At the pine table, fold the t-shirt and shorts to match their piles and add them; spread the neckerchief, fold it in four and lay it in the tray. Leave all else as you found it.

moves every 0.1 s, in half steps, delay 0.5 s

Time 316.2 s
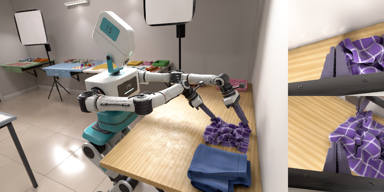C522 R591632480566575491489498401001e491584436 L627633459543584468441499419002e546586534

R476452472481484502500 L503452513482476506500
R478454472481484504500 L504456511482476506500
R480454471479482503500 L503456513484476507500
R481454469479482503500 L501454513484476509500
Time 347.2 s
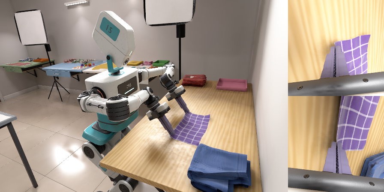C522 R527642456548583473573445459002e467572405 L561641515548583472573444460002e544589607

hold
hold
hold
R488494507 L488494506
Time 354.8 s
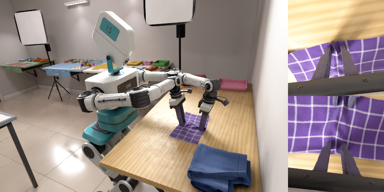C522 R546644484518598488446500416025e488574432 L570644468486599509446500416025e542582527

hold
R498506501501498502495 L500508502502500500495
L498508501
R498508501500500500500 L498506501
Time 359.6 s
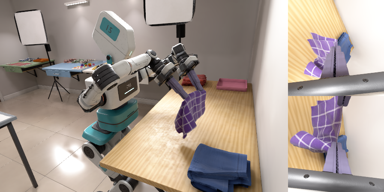C522 R544584447564568463545428447002e457544411 L565584465536569437544428447002e550564578

hold
L502500500500500500500
hold
L500502500
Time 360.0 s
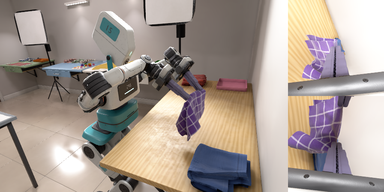C522 R544583442573560467545422456002e451548405 L564583463547562437544422456002e550562575

hold
hold
hold
hold
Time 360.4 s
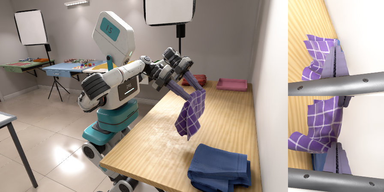C522 R544583442573560467545422456002e450548404 L564583462548562437544422456002e550562575

hold
hold
hold
hold
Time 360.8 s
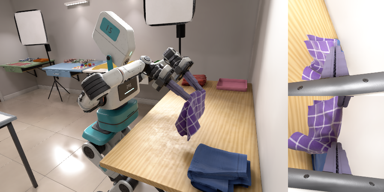C522 R544583442573560467545422456002e450548404 L564583462548562437544422456002e550562575

hold
hold
hold
hold
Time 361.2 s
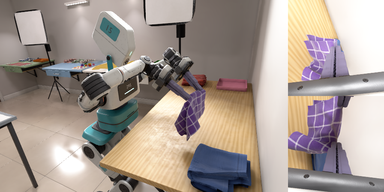C522 R544583442573560467545422456002e450548404 L564583462548562437544422456002e550562575

B499500501
B495500507
B486500519
B476499532
R499496504498500500500 L499496504 B468499544
R500498502 L499498504498498500500 B461498554
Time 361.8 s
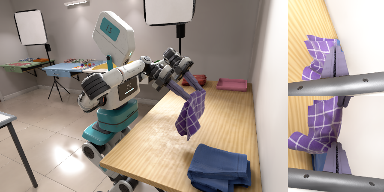C522 R544583442573560467545422456002e450548405 L564583463548562438544422456002e550562575

B455497562
R498498501 B450497568
B447497572
R500500502 L500498502 B446496574
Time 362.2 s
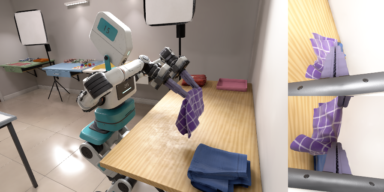C522 R543583454575560472548422460002e452548408 L562583475552562441547422460002e542562583

B446496574
B448497571
L500500498502500500500 B452497566
R500500500500498500500 L500502498 B457497559
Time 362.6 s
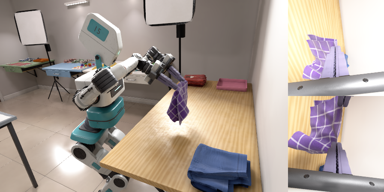C522 R534583489579560490556422472002e456547425 L547583514565561454555421472002e500562617

B463498551
R500500498 B471499541
B480499529
R503502497 L503502497 B489500516
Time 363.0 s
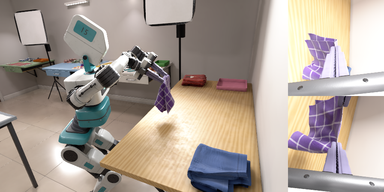C522 R517583521580560507560422485002e455547441 L524582548573561470560421485002e456562638

R503502495 B497500507
B502500509
B506500521
R499500504 B509501535
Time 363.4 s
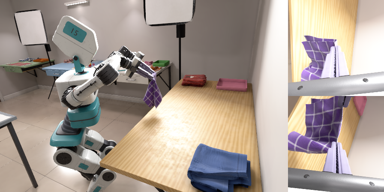C522 R504583537578560518562422493002e453548449 L508583565576561480561421493002e429562645

B511501546
L501500502 B513501556
L500500502 B515501564
R501500502 B516501569
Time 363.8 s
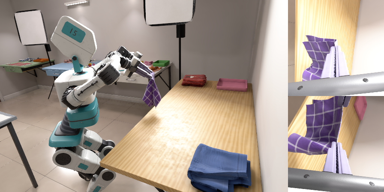C522 R505583541577560521562422496002e457548452 L507583570577562483562422495002e425562647

B517501573
B518501574
B518501573
B517501570
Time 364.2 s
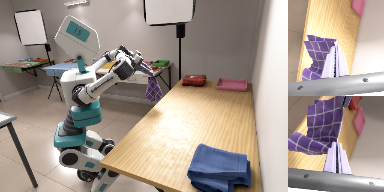C522 R507583566573560534562422506002e475548470 L505583594579562496562421505002e411562656

B515501564
B513501556
B511501547
B509500537
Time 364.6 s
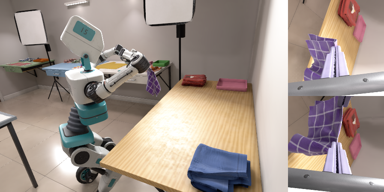C522 R504583598563560549559422520002e494548497 L495583625578562514559421519002e389562664

R500500498 B506500524
R501500496502500500500 L502498499 B503500511
R501498496 L503498497 B503500502
B509500500
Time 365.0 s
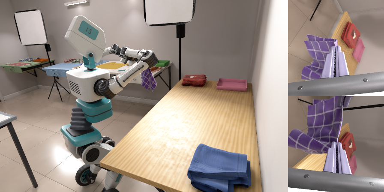C522 R497583623553560560554422530002e505548522 L483583648574562527555421529002e372562667

B518500500
B527500500
B536500500
B543500500
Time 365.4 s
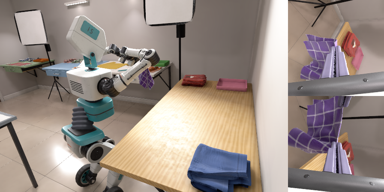C522 R494583629551559563553421532002e507548528 L480583653572562531553421532002e368562668

B549500500
B555500500
B559500500
B563500500
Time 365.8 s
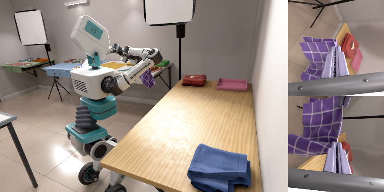C522 R502583636550559563553421532002e515548536 L487582661572561531553421532002e376561676

B566500500
B568500500
B568500500
B567500500
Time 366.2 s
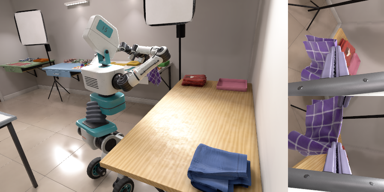C522 R519583654550560563553422532002e531548553 L504583678572562531553422532002e392561693

B566500500
B563500501
B559500501
B554500500
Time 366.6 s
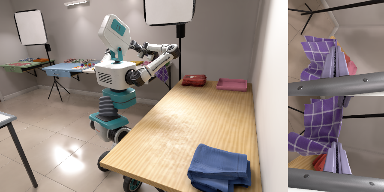C522 R537583673550560562553422532002e547548569 L522583697572562531553422532002e408561709

B549500500
B542500500
L498500500 B535500500
B527500500
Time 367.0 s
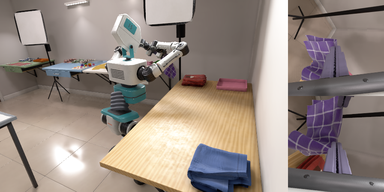C522 R559583697550560563553422532002e572548596 L545583721572562531553422532002e433561735

B518500500
B510500500
B503500498
B501500492
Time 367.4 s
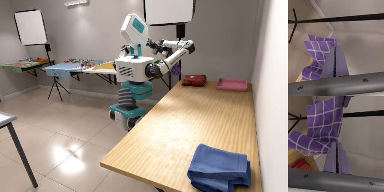C522 R571583709550560562553422532002e583548607 L557583733572562531553422532002e444561746

B503500483
B507500473
R502502499 B509500464
L502500499 B510500456
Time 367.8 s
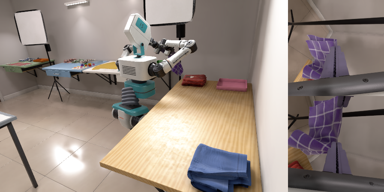C522 R576583714550560562553422532002e589548613 L562583738572562531553422532002e450562753

B512499449
L502500499 B513499442
R502502500498502500500 L502500499500502500500 B515499436
R500500498 L500500498 B516499431
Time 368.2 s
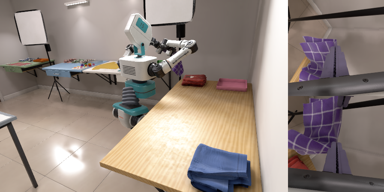C522 R584583707555560558555422528002e589548606 L571583733575562525555422528002e461562756

B516499427
B517499423
B518499421
B518499421
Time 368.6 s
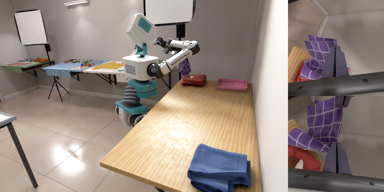C522 R598583692563560549559422519002e588548594 L590583719578562514559422519002e480561759

B517498422
B517498423
B517499426
B516499430
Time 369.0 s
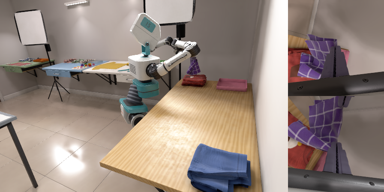C522 R617583662574560530562422503002e580548568 L616583691578562492562422502002e524562757

B514499435
B513499440
B512500447
B510500454
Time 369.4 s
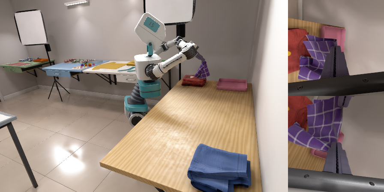C522 R626583632579560512561422488002e568548549 L632583659574562474561422488002e559562746

L500500502 B508500462
R500498502 B506500471
R501500502 B505500481
L501500504 B503500490
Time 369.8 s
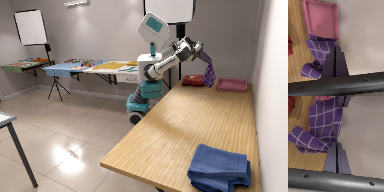C522 R628583607580560497558422477002e556548536 L639583633568562461557422476002e583562731

R501500502
hold
hold
hold
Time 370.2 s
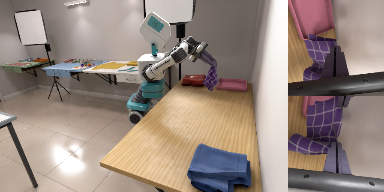C522 R628583594579560489555422472002e549548531 L641583619564562454555422471002e595562722

hold
hold
hold
hold
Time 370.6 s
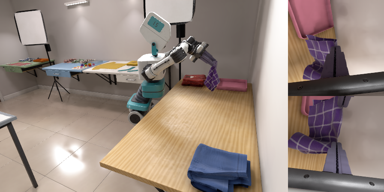C522 R628583594579560489555422472002e549548531 L641583619564562454555421471002e595562722

hold
hold
hold
hold
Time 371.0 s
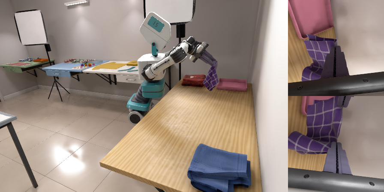C522 R628583594579560489555422472002e549548531 L641583619564562454555421471002e595562722

hold
hold
hold
hold
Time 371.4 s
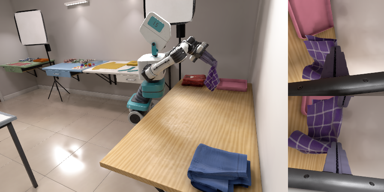C522 R628583594579560489555422472002e549548531 L641583619564562454555421471002e595562722

hold
hold
hold
hold
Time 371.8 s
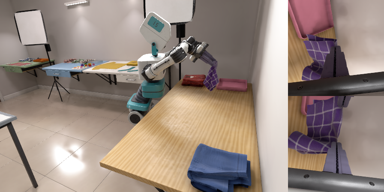C522 R628583594579560489555422472002e549548531 L641583619564562454555421471002e595562722

hold
hold
hold
hold
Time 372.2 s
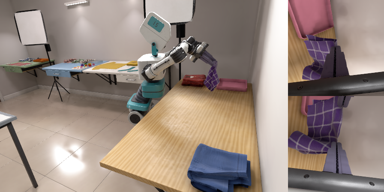C522 R628583594579560489555422472002e549548531 L641583619564562454555421471002e595562722

hold
hold
hold
hold
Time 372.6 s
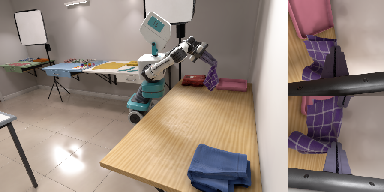C522 R628583594579560489555422472002e549548531 L641583619564562454555421471002e595562722

hold
hold
hold
hold
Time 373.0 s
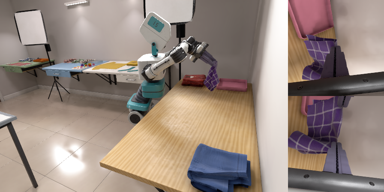C522 R628583594579560489555422472002e549548531 L641583619564562454555421471002e595562722

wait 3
R511500505 L511500505
R522500511 L522500511
R533502516500498498500 L533502518500498498500
R541502518501498496500 L541500520499498496500
R543502518501498496500 L545502519
